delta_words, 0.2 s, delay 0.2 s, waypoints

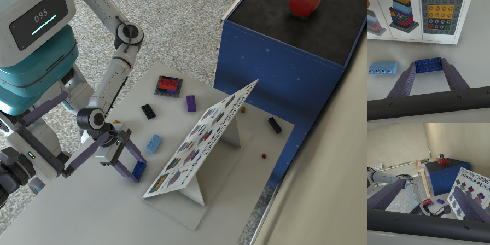R -215 697 498, 59 7 80, 73 37 -57, 128. L -114 1044 538, 46 88 -16, -32 0 -95, 63. Base. Camera 1824, 3 82 57, 100 -4 0

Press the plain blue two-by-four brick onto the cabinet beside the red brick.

R right 0 L up 14 ccw 1 close 10
